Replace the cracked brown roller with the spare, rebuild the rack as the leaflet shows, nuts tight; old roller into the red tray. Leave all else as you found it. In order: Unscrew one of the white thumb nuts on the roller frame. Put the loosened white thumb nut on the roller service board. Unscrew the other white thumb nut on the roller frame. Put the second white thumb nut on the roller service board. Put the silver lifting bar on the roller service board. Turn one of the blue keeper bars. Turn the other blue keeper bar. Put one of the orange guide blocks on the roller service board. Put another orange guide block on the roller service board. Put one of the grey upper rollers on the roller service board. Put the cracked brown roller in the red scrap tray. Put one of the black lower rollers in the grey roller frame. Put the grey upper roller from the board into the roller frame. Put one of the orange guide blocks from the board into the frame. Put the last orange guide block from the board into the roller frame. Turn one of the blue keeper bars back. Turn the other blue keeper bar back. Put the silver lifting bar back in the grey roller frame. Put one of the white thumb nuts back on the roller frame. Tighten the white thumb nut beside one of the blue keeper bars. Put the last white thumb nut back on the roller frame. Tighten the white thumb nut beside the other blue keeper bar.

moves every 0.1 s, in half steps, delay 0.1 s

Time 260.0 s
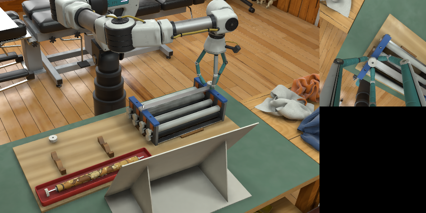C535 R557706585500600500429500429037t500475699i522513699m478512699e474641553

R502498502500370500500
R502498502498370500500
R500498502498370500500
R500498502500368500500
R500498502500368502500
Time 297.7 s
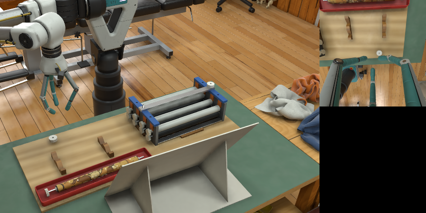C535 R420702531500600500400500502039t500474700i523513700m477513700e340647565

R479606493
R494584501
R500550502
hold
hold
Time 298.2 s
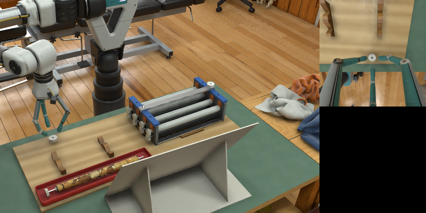C535 R414723528499600500400499498039t500474700i523513700m477513700e336649571

hold
R506514501502500498500
R508532500
R508546500
R504544501
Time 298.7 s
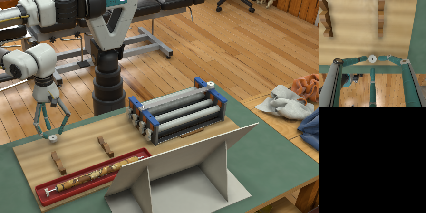C535 R414727528500600501400500498039t500474700i523513700m477513700e337650570

R502528502
hold
hold
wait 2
Rt500505500i495498500m505497500
hold
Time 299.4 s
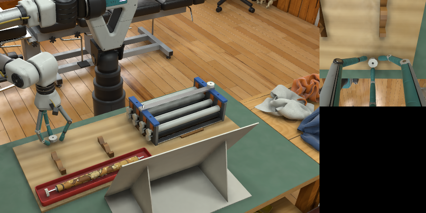C535 R415732528500600500400500498039t500474700i523513700m478513700e337650570

Rt500505500i495497500
Rt500505500i496497500m505497500
Rt500505500i496497500m505497500
Rt500501500i499500500m501499500
Rt500507497i491495496m509495496
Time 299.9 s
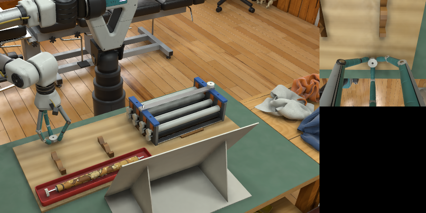C535 R415732528500600500400500498026t500481700i517510700m483510700e337650570

Rt500514494i482489492m518489492
Rt500520493i475485489m525485489
Ri477486490
Rm523486490
hold
Rm523485490
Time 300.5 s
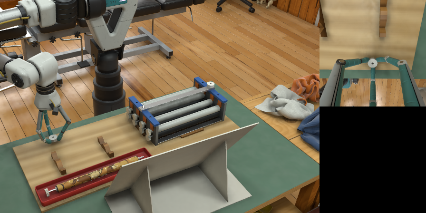C535 R415732528500600500400500498022t500482698i515509699m485510699e337650570

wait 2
R502476502
R502452502
R502424502
R501406504
R501390504
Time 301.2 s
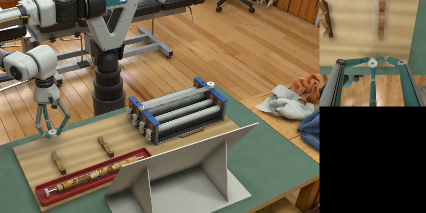C535 R415722528500600500400500498022t500482698i515509699m485510699e336649570

R507378504
R527382508500498502500
R550394513500488502500e537486453
R562426517500458502500e542484450
R564452518500426500500t500518494i478485490m522484490
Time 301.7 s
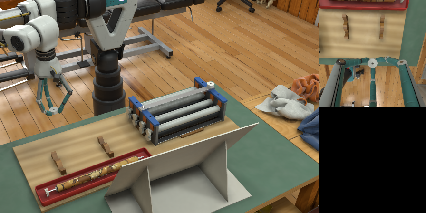C535 R421699529500600500400500490022t500482698i515509699m485510699e342647563

R568476519502404500500
R577486521502396500500
R591492524500396500500
R598496527500396500500
R602498528500396498500
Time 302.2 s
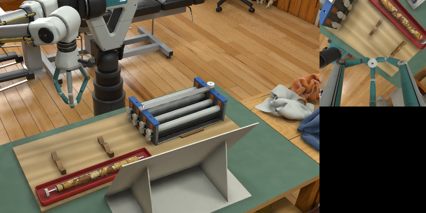C535 R436696533500600500428500430022t500482698i515509699m485509699e352645554

R605498527500394498500
R605498527500394498500e587498449
R605496527500394498500e592496452
R604496529500394498500e595494457
R604498529498396498500e592498463
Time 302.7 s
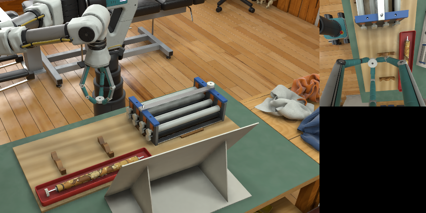C535 R459696538500600501499501400022t500482698i515509699m485509699e371645541

R602498528498396498500i479484491e595498467
R599498525498396498500
R587498523498394500500
R573500520498396500500
R568504519498406500500
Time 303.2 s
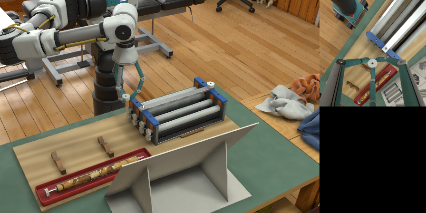C535 R481696543500600500576500435022t500482699i515509699m485509699e396644533

R566510518500420498500
R562526517500448498500
R552536515
R532530511
R517514508
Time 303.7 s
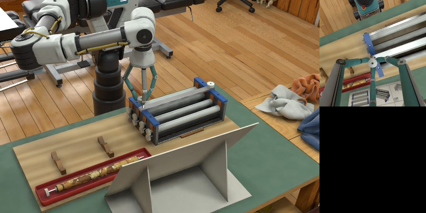C535 R493701546500600501594500467022t500482699i515509699m485509699e408647532

hold
hold
R500498502
hold
R500498502500500502500
hold
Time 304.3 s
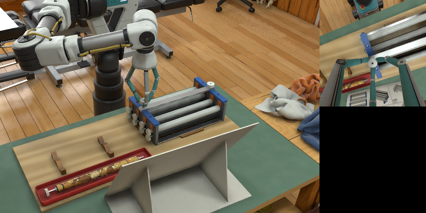C535 R494702546501600500594499467022t500482699i515509699m485509699e408648532

hold
R499500504
R499500504500500502500
R499504504m522483490
R499508504
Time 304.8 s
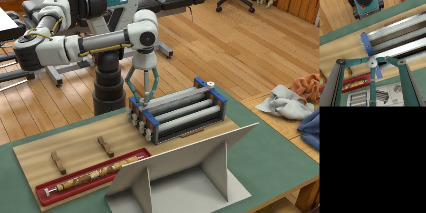C535 R494702546500600500594500467022t500482699i515509699m485509699e408648532

R499510504
hold
R502502502
hold
hold
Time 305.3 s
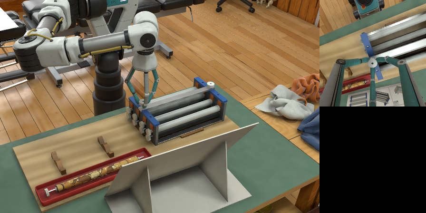C535 R493704546499600500594501467022t500482699i515509699m485509699e409649532

hold
hold
R499502504498502500500t500523492i474481488m527481486
R499508504498512500500i473480487m528480486
R500508502498550500500t500524492e494500501
R500504502500592500500m528480486e494498501
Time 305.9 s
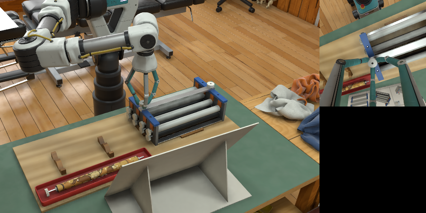C535 R493705547499600500591500459022t500482699i515509699m485509699e408649532

R500500502500622500500
R499498504500634500500
R501498504498636500500
R501498504498636500500
R501498504498636500500
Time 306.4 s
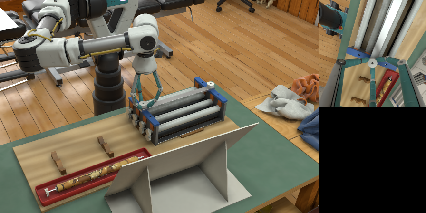C535 R493706546499600500518500402022t500482699i515508699m485509699e408648532

R502498502498636500500e492496500
R501498504498636500500
R501496504498634500500
R501496504498634500500
R502496502500636500500m527478486
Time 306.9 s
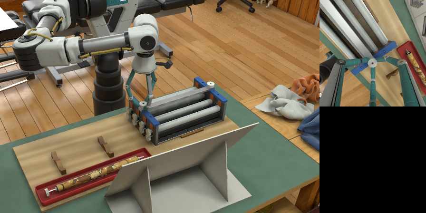C535 R493706546499600500427499432022t500482699i515508699m486509699e408648532

R502496502498636500500
R502496502498636500500e496496499
R503496503498636500500
R503496503498636500500
R502496502498636500500
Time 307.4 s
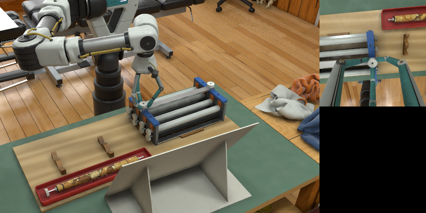C535 R493706547499600500404499527022t500482699i515508699m485509699e408647531

R502496502498636500500
R502496500498636500500e494494501
R502496500498636500500
R502496500498636500500
R502496500498636500500
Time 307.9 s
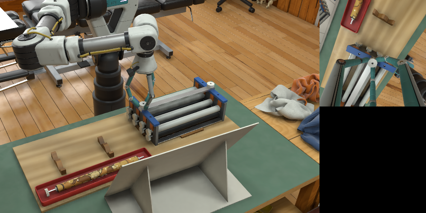C535 R493706547499600500462500593022t500482699i515508699m486509699e408647532

R502496500498636500500
R502496500498636500500
R500496500498636500500e496494501
R500496500500636500500
R500496500500636500500i472481487m526477486
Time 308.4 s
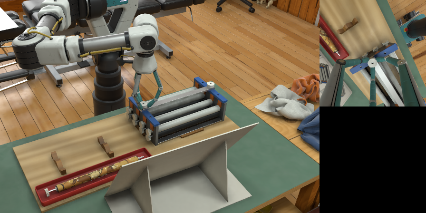C535 R494706547500600500559500581022t500482699i515508699m486509699e408646532

R500496502500630500500
R500496502498592502500
hold
R500496502500514500500
hold
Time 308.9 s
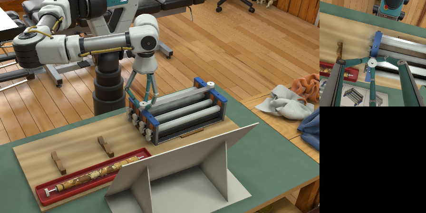C535 R494706547499600500597501523022t500482699i515508699m485508699e408646532

hold
R498496502500496500500t500518494i479486491m520483490
R500496502500486502500t500506498i493495497m507494497
R500496502500450502500t500499500i501500500m499500500
R500498502500412500500t500498500i501500500m499500500
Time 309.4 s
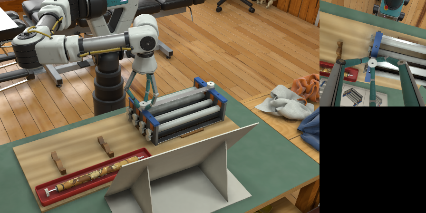C535 R494706546499600500595501532024t500481699i516510699m484509699e408646532

R500498502500382500500t500498500i501500500m499501500e492498500
R500498502500372500500t500498500i502499500m499501500
R499498504500370500500t500497500i503499500m497502500
R501498504500370500500t500498500
R501498504500370500500
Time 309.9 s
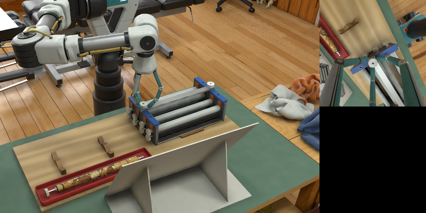C535 R493706546499600500541500591031t500477699i519510699m481510699e407646532

R502496502500370500500i502501500m498501500
R502498502500370502500t500499500i502502500
R502498502500370502500m499501500
R502498502502370500500m499501500
R501496504502370500500
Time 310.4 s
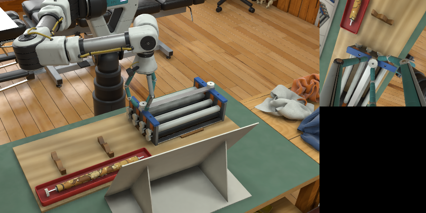C535 R493706546499600500448500585036t500476699i522512699m479512699e408647532

R499498504502370500500e492500500
R499498504500368500500
R500498502500368500500
R502498502500370500500
R502498502502370500500
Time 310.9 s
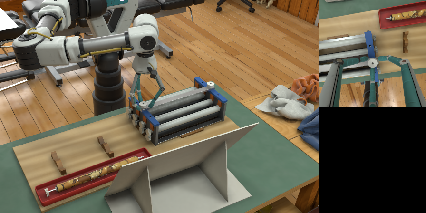C535 R493706546499600500400499494036t500476699i522512699m478512699e408647532

R502498502502370500500
R500498502502370500500
R500498502500370500500
R499498504500370500500e492500500
R501496504500368500500
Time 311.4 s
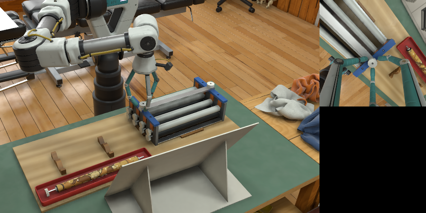C535 R493706546499600500448499414036t500476699i522512699m478512699e408648532

R502496502502370500500
R502498502502370500500
R502498502502370500500
R500498502500370500500
R500496502500370500500
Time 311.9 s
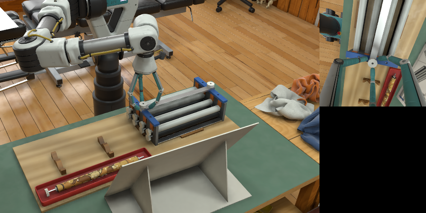C535 R493706546499600500542500409036t500476699i522512699m478512699e408649532

R502498502500370500500
R502498502500368500500e496498499
R501498504500376500500
R499498504500412500500
hold
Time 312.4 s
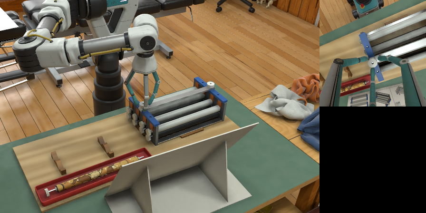C535 R493706546500600500598500478036t500476699i522512699m478512699e408649531

hold
R502498502
hold
Rt500501500i498499500m502499500
R502498502500502500500t500504500i496498500m504498500
R502498502500512500500i496498500
